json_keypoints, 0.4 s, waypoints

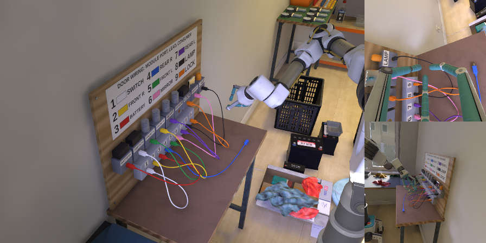R 519 -432 206, 46 -57 -68, -42 54 -73, 23, tips 0 -18 200, 16 9 200, -15 9 200. Base. Camera 268 869 1025, 29 -76 -58, -93 -36 0
{"arm": {"points": [464.0, -363.8, 288.5, 528.1, -443.4, 222.1, 509.9, -420.2, 190.7], "thumb": [0.0, -17.7, 199.5], "index": [15.9, 9.0, 199.8], "middle": [-15.4, 8.7, 199.6]}, "base": [0.0, 0.0, 0.000]}

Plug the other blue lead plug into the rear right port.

{"arm": {"points": [415.8, -337.6, 253.4, 426.8, -436.8, 183.3, 423.6, -406.3, 152.9], "thumb": [0.0, -17.4, 199.4], "index": [15.9, 9.1, 199.7]}, "base": [0.1, 0.0, 0.000]}
